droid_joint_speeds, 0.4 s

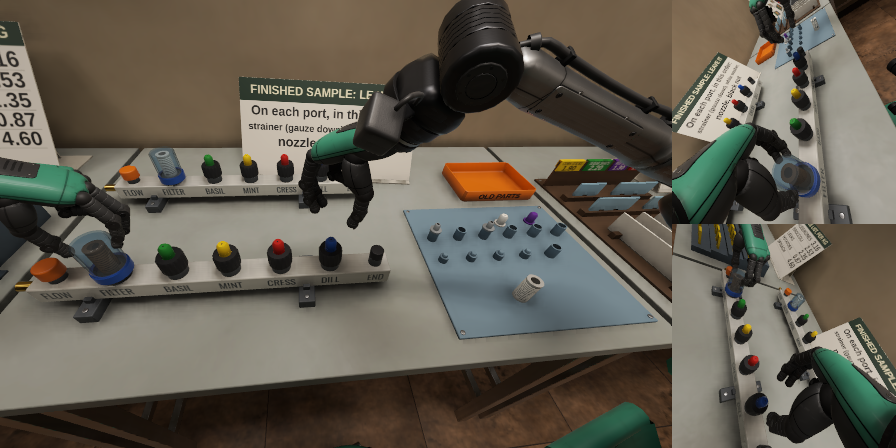R joints 90 66 -59 136 83 -78 34, 402 -124 176, -1 0 -100, 82 57 -1, 42, tips 15 18 124, 24 75 125, 7 76 125, -10 40 66, -21 39 59. L joints 129 64 -119 103 130 -60 -50, 485 204 121, -1 0 -100, -22 97 0, 40, tips 11 -19 124, 24 -74 125, 7 -74 124, -10 -41 57, -22 -41 52. Torso joints 221. Base. Head -19 36. Camera 150 -28 409, 67 -26 -69, -32 -95 5

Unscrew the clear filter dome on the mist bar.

[0.00, 0.01, 0.01, 0.00, 0.01, 0.00, 0.00, 0.56, 0.000, 0.000, 0.000, 0.000, 0.000, 0.000, 0.000, 0.000, 0.000, 0.000, 0.000, 0.000, 0.000, 0.000, 0.000, 0.49, 0.21, -0.38, 0.70, -1.45, 0.39, 2.64, 0.74, 0.004, 0.001, 0.003, 0.000, 0.000, 0.000, 0.000, 0.000, 0.000, -0.001, -0.002, -0.002, -0.001, -0.002, -0.002, -0.002, 0.000, 0.000, 0.000, 0.00, 0.00]
